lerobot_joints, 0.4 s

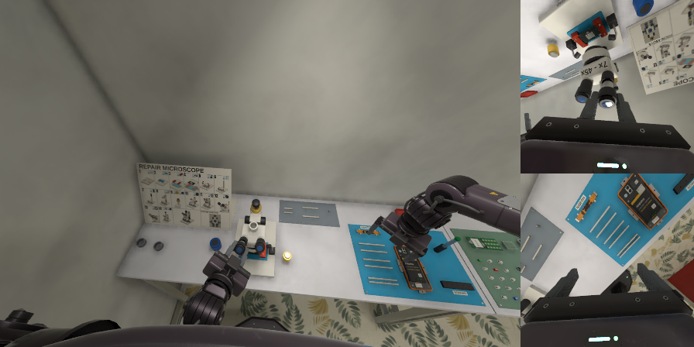R joints 90 72 -115 100 -65 -5 -19, 417 -396 213, 1 -1 -100, -70 -71 1, 110. L joints -3 45 -81 130 68 -32 -15, 345 89 250, 84 -17 -51, 38 87 33, 32. Torso joints 947. Base. Head 5 48. Camera 133 5 837, 67 6 -74, 9 -100 0
{"right_j1.pos": 89.9, "right_j2.pos": 72.0, "right_j3.pos": -115.1, "right_j4.pos": 100.0, "right_j5.pos": -65.0, "right_j6.pos": -5.3, "right_j7.pos": -18.6, "right_grip.pos": 100, "left_j1.pos": -2.9, "left_j2.pos": 45.4, "left_j3.pos": -81.2, "left_j4.pos": 129.8, "left_j5.pos": 68.4, "left_j6.pos": -31.9, "left_j7.pos": -15.3, "left_grip.pos": 30, "t1.pos": 947.5, "forward.pos": 0.0, "left.pos": 0.0, "turn_left.pos": 0.0, "pan.pos": 5.0, "tilt.pos": 47.6}

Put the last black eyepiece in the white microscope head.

{"right_j1.pos": 89.9, "right_j2.pos": 72.1, "right_j3.pos": -115.1, "right_j4.pos": 100.0, "right_j5.pos": -65.0, "right_j6.pos": -5.3, "right_j7.pos": -18.6, "right_grip.pos": 100, "left_j1.pos": -4.1, "left_j2.pos": 44.4, "left_j3.pos": -82.9, "left_j4.pos": 125.4, "left_j5.pos": 70.4, "left_j6.pos": -21.8, "left_j7.pos": -14.4, "left_grip.pos": 0, "t1.pos": 947.5, "forward.pos": 0.0, "left.pos": 0.0, "turn_left.pos": 0.0, "pan.pos": 5.0, "tilt.pos": 47.6}
